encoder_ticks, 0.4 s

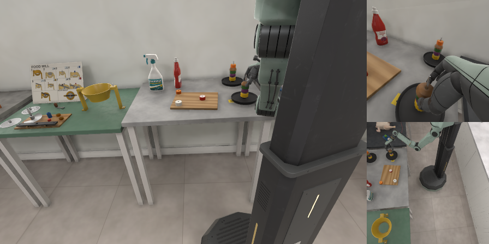R joints 42 29 95 33 -93 -6, 627 -289 122, 13 39 -91, 95 -30 1, 27, tips 22 24 148, 20 88 149, 8 54 76, -13 52 67. Torso joints 666. Base. Camera -408 429 620, 81 -21 -54, -30 -95 -7
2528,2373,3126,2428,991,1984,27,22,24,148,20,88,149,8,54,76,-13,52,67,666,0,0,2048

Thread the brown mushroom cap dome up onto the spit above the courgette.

2526,2372,3130,2425,985,1988,28,22,23,148,20,89,149,8,54,76,-13,51,67,665,0,0,2048
